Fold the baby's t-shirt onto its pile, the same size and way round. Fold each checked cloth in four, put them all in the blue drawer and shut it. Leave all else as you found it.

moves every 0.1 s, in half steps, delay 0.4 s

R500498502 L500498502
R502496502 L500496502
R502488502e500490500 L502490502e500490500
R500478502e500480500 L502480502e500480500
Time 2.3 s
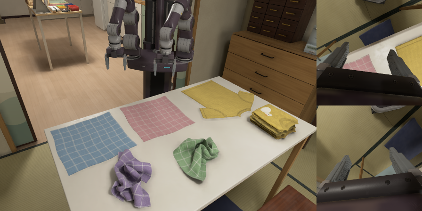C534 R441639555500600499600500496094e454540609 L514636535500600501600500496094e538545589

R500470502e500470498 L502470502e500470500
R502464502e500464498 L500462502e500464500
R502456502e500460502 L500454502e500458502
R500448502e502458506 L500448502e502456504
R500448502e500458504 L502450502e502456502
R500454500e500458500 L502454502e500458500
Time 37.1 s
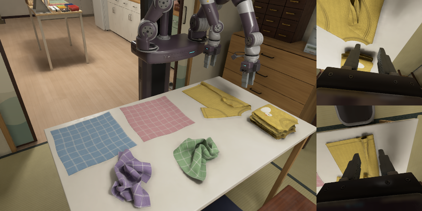C534 R582628551501600500580499560045e539515551 L620630499508599488580500560043e594525550

R498528500 L510548488508500506500
L508548490508500506500
L504530494
hold
L496498502
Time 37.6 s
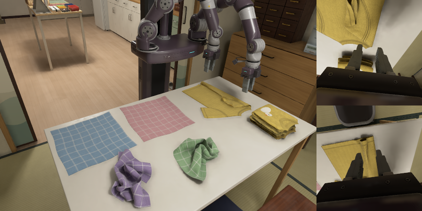C534 R582636551500600501580500560034e543520551 L622638497505600493580500560034e597531546

R498498502
hold
hold
R504504494 L500504500502500500500
R508510490498500500497 L500510498502502502497
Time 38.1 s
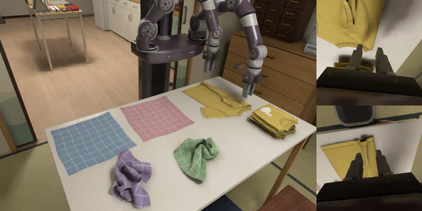C534 R582636551500600500580499560034e544520551 L623644496503600496580500560034e599538542

R510516488 L502520496502502502500
R510522488500502500497 L504528496504500502500
R506532492 L504532496504500502500
R500536498 L502530494502500502500
R498522500 L500516496502500500500
hold
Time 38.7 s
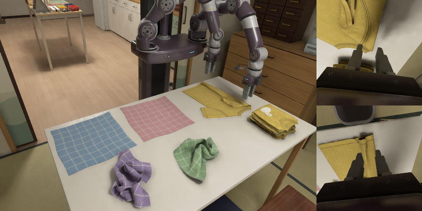C534 R584638550500600500580500560031e546523550 L624647495502600497581500559034e600541541

R496502502e502500498 L498498502500500500497e498510506
R498522502 L498508502
R500544500 L500518498
R498548500 L500518498
R498542500 L498516500
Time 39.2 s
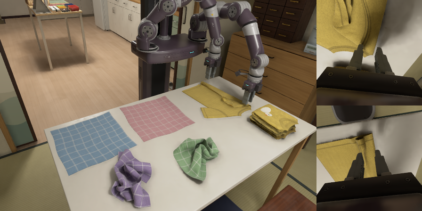C534 R585645548500600500581500559029e550527550 L625653494500600500581500559031e602547538

R496534502 L498512500500500500500
R496524502 L498510500
R498514500 L498508502
R498510500500500500497 L498504502
R498506500
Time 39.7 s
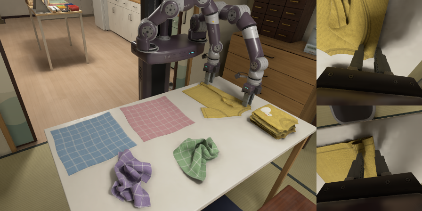C534 R585655548500600500581500559029e555535549 L625657494500600500581500559028e602551538

hold
hold
hold
hold
R498504500500500498503
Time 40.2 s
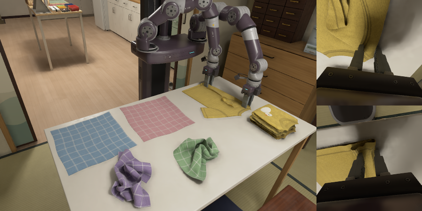C534 R585659548500600500581500559027e557538549 L625659494500600500581500559028e602553537

hold
R498504500500500500497
hold
R498504500500500500497 L496502500500500500495
R496504500
R494504498500500498494 L494502498502500500494
R492504498 L494502498
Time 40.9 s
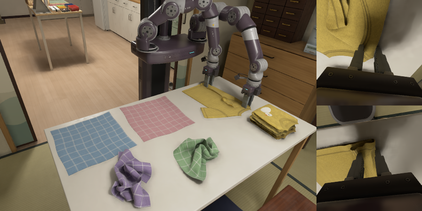C534 R585659548500600500581500559027e557538550 L625659494500600500581500559028e602553537

R492504498502500500496 L494502498500500498496
R492504496 L492502498
R492504496500498500495 L492502498500500500495
R490504496 L494504498
R492504498500500500497 L494504498500500500497
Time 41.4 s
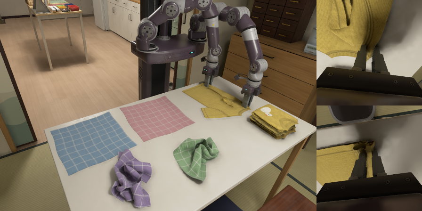C534 R585659548501600499581500559018e556538549 L624659494499600501581500559018e602553537

R490504496 L492502498
L494504498
hold
L496502500500500500497
R494504500500500502490
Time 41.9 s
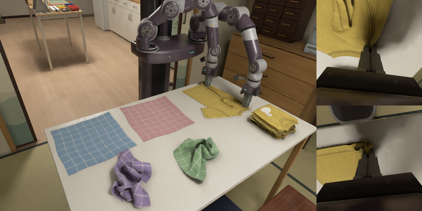C534 R584659547501600500580500559006e556537549 L623659493500600500581500559006e601553537

hold
hold
hold
R490498496 L494496498
R484490492 L488490494
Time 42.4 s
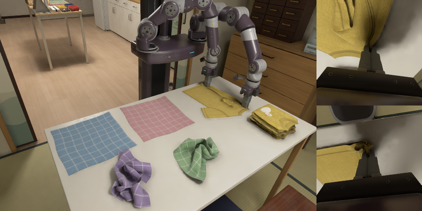C534 R583659547501600500580500559005e556537548 L623659492500600500581500559005e601553536

R478478486 L480478486498500498500
R474466484 L474464482
R468458480 L468458480498500498500
R466456478 L466456478498500498500
R466456478 L466458476
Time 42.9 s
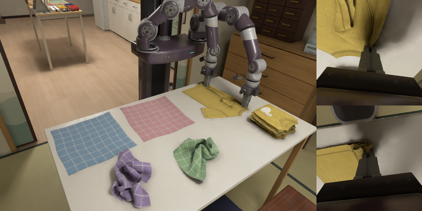C534 R581657546500600500580500559005e555536548 L621657491500600500581500559005e600552536

R468458478 L468458476496500500500
R468460478 L468458478496500498500
R468460480 L468458478496500498500
R468458480 L468458478496500498500
R470458478 L468458478496500498500
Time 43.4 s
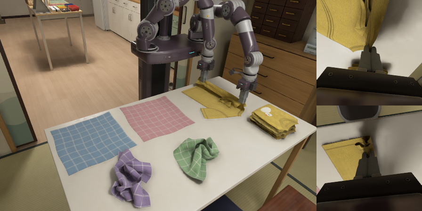C534 R573646540500600500580500559005e547526544 L613646485502600499581499559005e594546536

R468460478 L468460478496500498500
R468466478 L468464478496500496500
R468474480 L470472478496500496500
R468484480 L470482478496502498500
R470496480 L470496478496500498500
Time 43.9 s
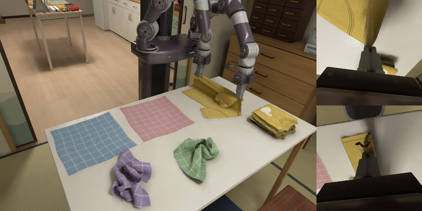C534 R565635533500600500580500559005e536516541 L605635479504600495581500559005e587539537

R472508480 L470508480496500498500
R472520482 L472520482496500498500
R472528482 L472526480496500498500
R472532482 L472532482496500498500
R472534482 L472536482496500498500
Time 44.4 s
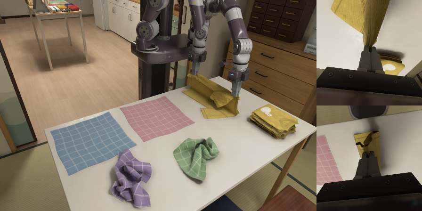C534 R557631527500600500580500559005e528511538 L596631473507599492581500559005e582538536

R472536482 L472536482
R472534482 L472534482498502498500
R470534482 L472534480496500498500
R470534480 L470534480
R468536480 L468534478
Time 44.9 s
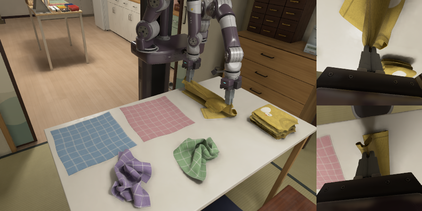C534 R549639522500600500580500559005e531515532 L589639468509599489581500559005e577544532

R468534480500500500500e506532458 L468536478
R472532480 L470534480
R476530482 L474530482
R480522488 L480522486496500498500
R486512494 L488512492
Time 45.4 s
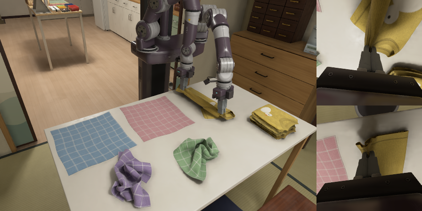C534 R541650516500600500580500559005e533522522 L580649461510599488581499559005e573554527

R494506498 L494504498
Re508502486
L500500502
hold
hold
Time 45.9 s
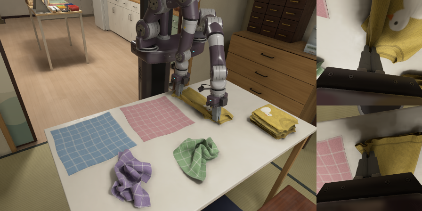C534 R535656512500600500581500559005e534529514 L575656457511599487580499559005e569563524

hold
hold
L502498502
hold
hold
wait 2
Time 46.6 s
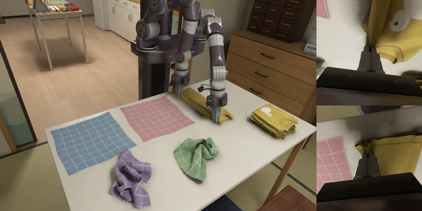C534 R535656512500600500580500559005e534529513 L575656457511599486581500559005e569564524

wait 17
R498500500500500500510 L498500500500502500510
R496502500500500500515 L496500500500502500515
R494502498 L494502498
R494502496500500500507 L494502496500498500507
R492502496 L492500496
R490502496 L492500496
R490500494 L490500494
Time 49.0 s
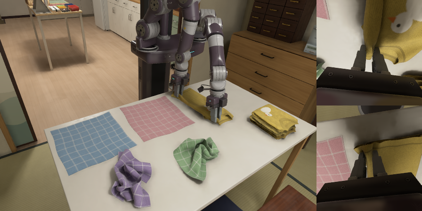C534 R534657511500600500580500559020e534530512 L574657457510599487581499559020e568565524

R490500494 L490498494
R488498494 L488498494
R486498492 L486498492
R486498492 L486500492
R486498492 L486498492
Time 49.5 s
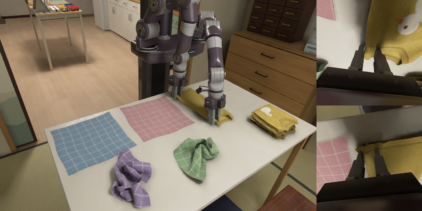C534 R532658509500600500580500559027e533530510 L572657455510599487581499559027e567567524

R488498492 L486498494
R490500494 L488496492
R490500494 L490498494
R492496496 L492498498
R496488496 L494488500498502500500
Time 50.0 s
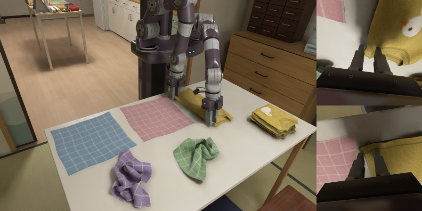C534 R528657507500600500580500559027e529530507 L569657453511599487581499559027e565572523

R498476498 L496476502
R498462498 L494460504498500500500
R498450498500500500503 L494448506496500498503
R500444498 L494444508
R500446498 L494446508498498498500
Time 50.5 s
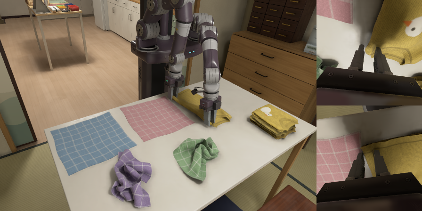C534 R526656505500600500580500559027e527530505 L566656451510599486581500559026e564574523

R500458498 L496456508
R500472500e484480520 L498470506
Re490492512 L500484502
R500494502
L500496502
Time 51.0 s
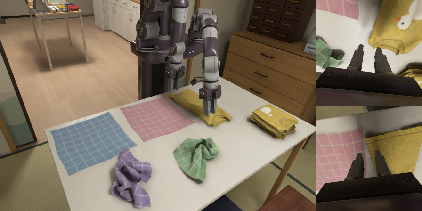C534 R526643504500600500580500559030e520517512 L564643452512598484581500559029e563561525

hold
hold
hold
R502500504
hold
hold
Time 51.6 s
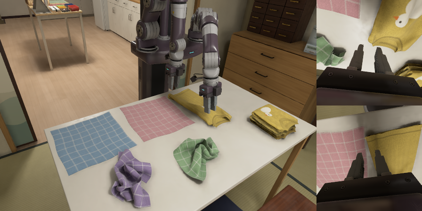C534 R526640503500600500580500559030e517514515 L564640452512598484581500559029e562558525

hold
R502498500500498498500 L502496506498504500500
R502496498500496498503 L506496512500506500503
R502494496498490500500 L510494518500510500500
R502494494498484500500 L512494524500516500500
R502492492498482498500 L514492532500520500500
R502492490498478498505 L516490536502524500505
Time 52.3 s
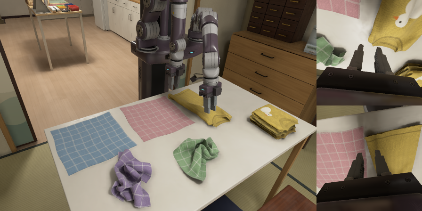C534 R526640503500600500580500560030e517515515 L564640453512598483581500558029e562557526

R504490488498474498500 L518490540502526500500
R504490484498472498504 L520490542502528500504
R506490482498470498500 L520490544502532500500
R506490482498468498503 L520490546502532500503
R506490484498468498500 L520490546502532500500
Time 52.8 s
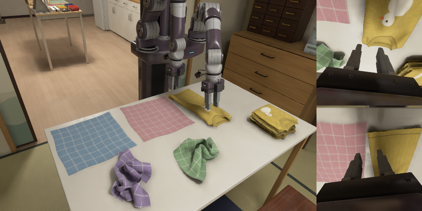C534 R527639501502600499570500571038e516514515 L568638459509598482590500544037e565548529

R506492484498468496503 L518490546502534500503
R508492484500468496500 L516492544504534500500
R508492482498468498500 L512494540504532500500
R508494484498470498500 L510494534502530500500
R510498486500472496505 L506496532502530500505
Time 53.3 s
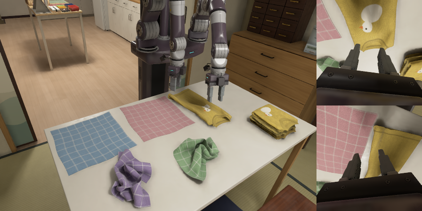C534 R528636496504600498547500588045e514513515 L573636471503598481599500516044e570537536

R512500488500472496500 L502498530502530500500
R514500488498472498500 L500500526502528498500
R518502488498472498500 L498504528502530498500
R522504488500470496504 L498504528502532500504
R524506488500466496500 L498506528502534500500
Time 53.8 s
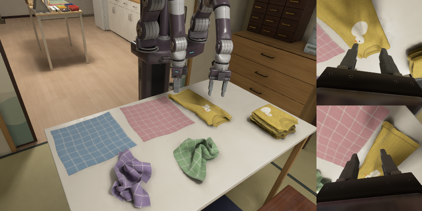C534 R530635491507600499519499598053e512513514 L576635481497598483599500486052e574531541

R526506488500466496500 L496506528502534498500
R528508488500468496500 L496508528502534498500
R528508488500468496505 L496508526502534500504
R526508490500468498500 L496508526502532500500
R526508490500470498500 L496510524502530498500
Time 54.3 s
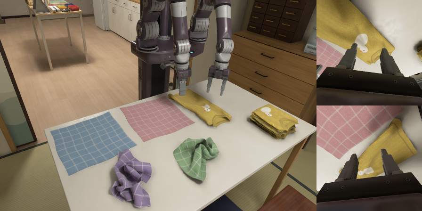C534 R535636487510600501490500599057e514516511 L576636488493599485590500457056e575529543

R524508492500472496500 L496508522500528498500
R524506494500476496500 L496508520500526500503
R520506494500480498500 L498506518502522500500
R516504496500484498503 L498504514502516500500
R510502498500488498500 L498504510500512500500
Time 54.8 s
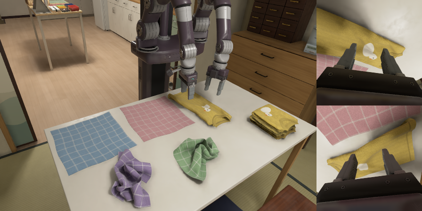C534 R544639483511599505458500591062e519522507 L575639495490599490571500429060e575529545

R506500498500492498500 L498502508500508498500
R504500500
hold
hold
hold
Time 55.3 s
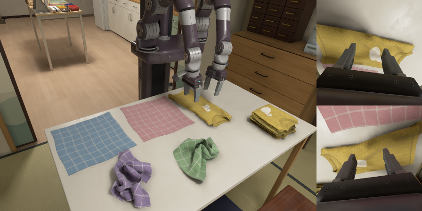C534 R548641481512599508444500583065e521524506 L574641498489599492558500419063e576529545

hold
R500506504500500502500 L498506502
R500514504 L496514502502500498500
R500524504498500502500 L494526502502500496500
R502534506496500504500 L494534500504500494500
R502540508496500504500 L494538500504500494500
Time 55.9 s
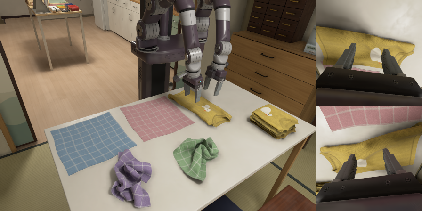C534 R548641481512599508443500582065e521525505 L574641498489599492557500418063e575529545

R500540508496500504500 L494540502504500494500
R500534506 L494536502
R502528504 L496528502502500496500
R500522504 L498522502
R500516504 L498516502
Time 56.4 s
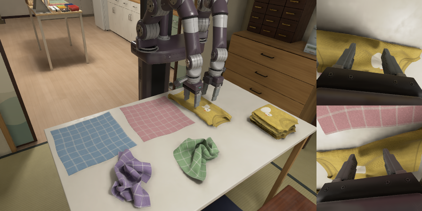C534 R549651482508599506443500582065e525530503 L573650498494600496557500418063e574535540

R500512502498500500497 L500512504
R500510502 L500510502
R500508502 L500508502
R500506502 L500506502
hold
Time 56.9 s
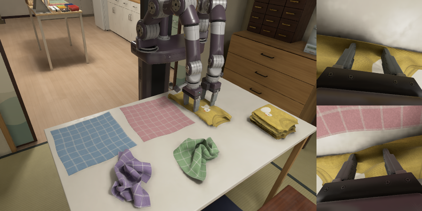C534 R549658483508600505443500582062e528536501 L572657498496600498557500418063e572541537

hold
R500504502502500500503
hold
hold
R498504502
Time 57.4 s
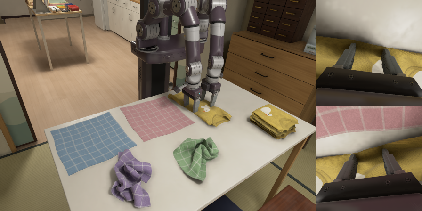C534 R549659483508600505443500582062e529537501 L572658498496600497557500418063e572542536

hold
R500504502500500500493 L500504502500500500493
hold
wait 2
R498504502500500500493 L500504502500500500494
hold
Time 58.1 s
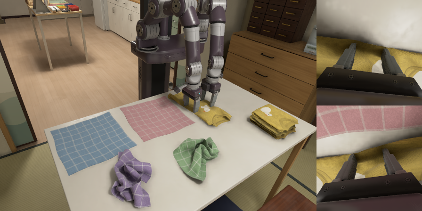C534 R549659483508600505443500582058e528537500 L572659498496600497557500418057e572542536

hold
hold
R500504502500500500493 L500504502498500500493
hold
L500504502500500500500
hold
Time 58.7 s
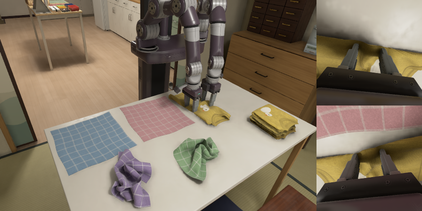C534 R549659483508600505443500582051e528537500 L572659498496600498557500418051e572543536

hold
R498504502500500500494 L500504502500500500493
hold
R500504502
R500504502500500500493 L500504502500500500493
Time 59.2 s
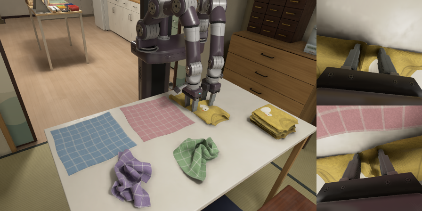C534 R549659483507600505443500582044e529537500 L572659498496600497557500418044e572542536

hold
hold
hold
R500504502500500500493 L500504502500500500494
hold
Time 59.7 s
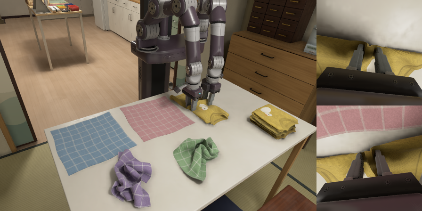C534 R549659483507600506443500582032e529537500 L572659498496600497557500418031e573543536

R498504502500500500493 L500504502500500500493
hold
hold
hold
R500504502500500500493 L498504502500500498493
hold
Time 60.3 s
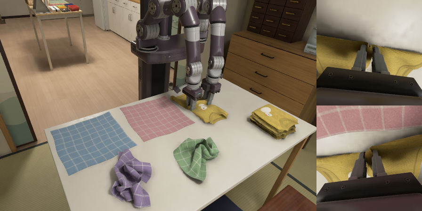C534 R549659483507600505443499582019e529537500 L572659498496600497557500418019e573543536

R498506502500500500495 L500504504500500500495
hold
R500504502500500500497 L500504502500500500497
hold
hold
hold
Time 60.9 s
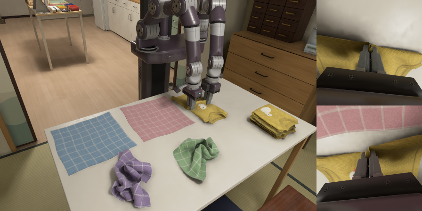C534 R549658483507600505443500582009e529537501 L572658498496600497557500418008e572542536

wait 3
R498500502 L500498504
R498494502 L500492504
R500482502 L498482502
R500468502 L498470502
R498458502 L500460502
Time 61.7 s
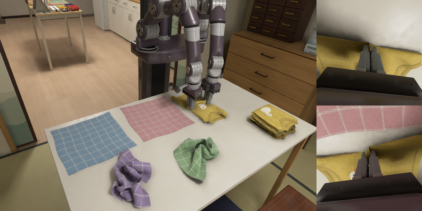C534 R549658483507600505443500582008e529537501 L572658498496600497557499418007e572542536

R498454504 L500452502
R500450502 L500450502
R500448502 L500448502
R500448500 L500446502
R500448500 L500446500
